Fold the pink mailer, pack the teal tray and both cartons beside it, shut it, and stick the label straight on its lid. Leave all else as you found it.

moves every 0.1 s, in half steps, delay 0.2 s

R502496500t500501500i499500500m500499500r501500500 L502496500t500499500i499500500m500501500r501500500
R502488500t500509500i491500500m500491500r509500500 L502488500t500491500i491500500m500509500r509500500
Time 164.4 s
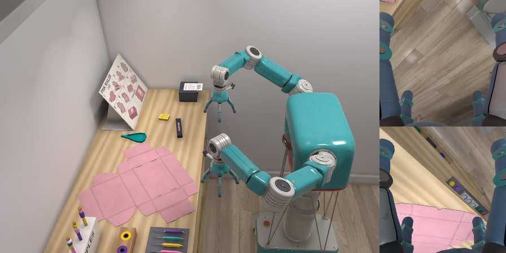C539 R524774612500600500492500400126t500427623i572500623m500572623r428500623e567734670 L518791514501600501509499600126t500573623i573500623m500427623r427500623e564749459

R502476500t500512500i488500500m500488500r512500500 L502476500t500488500i488500500m500512500r512500500
R504470500t500511500i489500500m500489500r511500500 L502470500t500489500i489500500m500511500r511500500
R504470500t500508499i490500499m500490499r510500499 L502470500t500492500i489500500m500511500r511500500
R502478500t500506500i490500500m500490500r510500500 L502478500t500494500i489500500m500511500r511500500
Rt500505500i489500500m500489500r511500500 Lt500495500i489500500m500511500r511500500
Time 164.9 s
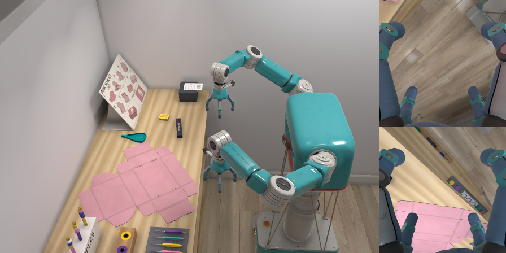C539 R524769612500600500492500400107t500440624i560500624m500560624r440500624e567732669 L518787514500600500509499600107t500560623i560500623m500440623r440500623e564748459

Rt500505500i488500500m500488500r512500500 Lt500495500i489500500m500511500r511500500
Rt500507500i489500500m500489500r511500500 Lt500494500i489500500m500511500r511500500
Rt500508500i489500500m500489500r511500500 Lt500492500i489500500m500511500r511500500
Rt500508500i488500500m500488500r512500500 Lt500491500i488500500m500512500r512500500
Rt500508500i488500500m500488500r512500500 L502496502t500491500i488500500m500512500r512500500
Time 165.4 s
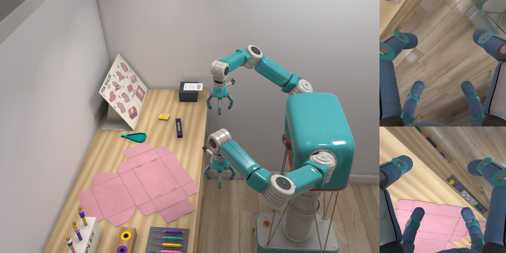C539 R524768612500600500492500400081t500449623i544500623m500544623r456500623e568731668 L518785514501600501509499600082t500551624i544500624m500456624r456500624e564747460

R504494500t500509500i487500500m500487500r513500500 L504494502t500491500i487500500m500513500r513500500
Rt500512500i487500500m500487500r513500500 L504494500t500488500i487500500m500513500r513500500
Rt500512500i487500500m500487500r513500500 Lt500488499i487500499m500513499r513500499
Rt500512500i494500500m500494500r506500500 Lt500487499i493500499m500507499r507500499
Rt500513499i494500499m500494499r506500499 Lt500487500i494500500m500506500r506500500
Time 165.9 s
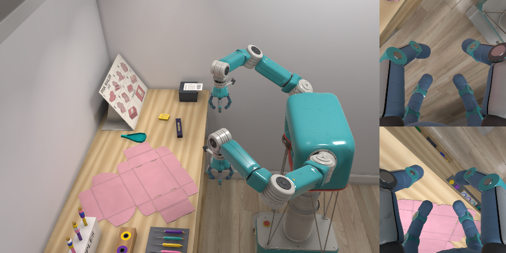C539 R525767612500600500492500400049t500464623i526500624m500526624r474500624e568731668 L518785514501600500509499600048t500536624i526500624m500474624r474500624e564747460

Rt500506500 Li498500500m500502500r502500500
Rt500509496i483500492m500483492r517500492 Lt500492497i484500494m500516494r516500494
Rt500504500i499500500m500499500r501500500 Lt500496500i499500500m500501500r501500500
R502496500t500507497i492500496m500492496r508500496 L502496500t500492497i489500495m500511495r511500495
R502488500t500497502i507500503m500507503r493500503e494504503 L502488500t500502501i506500502m500494502r494500502e498498500
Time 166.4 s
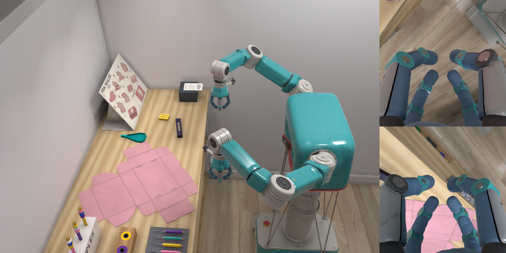C539 R524767612500600500492500400020t500479621i513500620m500513620r487500620e568731668 L518785514501600500509499600020t500519622i514500621m500486621r486500621e564747460

R502476500t500501500i499500500m500499500r501500500e488504501 L502476500t500502501e496494500
R504466500t500507497i490500495m500490495r510500495e488496501 L502466502t500503502i507500503m500493503r493500503e496484500
R504458500t500499500i502500501m500502501r498500501e490486499 L504458502e498474500
R502450500t500498502i507500503m500507503r493500503e492478497 L504450500e498468502
R502444500e493474493 L502444498e498464504
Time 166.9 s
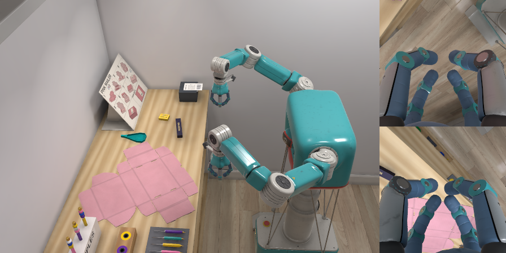C539 R525762612500600500492500400011t500485620i509500619m500509619r491500619e566731668 L518779514501600501509499600023t500519623i518500623m500482623r482500623e563745460

R502446500e495472493 L500444500e498464504
R502452500e498472496 L502452502e498466502
R502456502e498472498 L502458500e500466500
R502456500e498470496 L502456500e500464502
R502456500e498470496 L502456500e500464502
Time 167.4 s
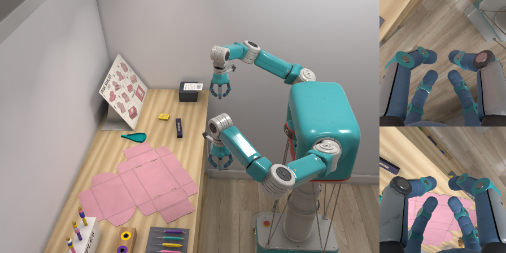C539 R525748612500600500492500400024t500481623i518500623m500518623r482500623e564724666 L518765514501600501509499600024t500519623i518500623m500482623r482500623e563735461

R502460500e498470498 L502458500e500466500
R502458500e498470498 L502458500e500466500
R502458500e498470496 L502458500e500466502
R502460500e498472496 L502462500e498468502
R502460500e498472496 L502462500e498468500
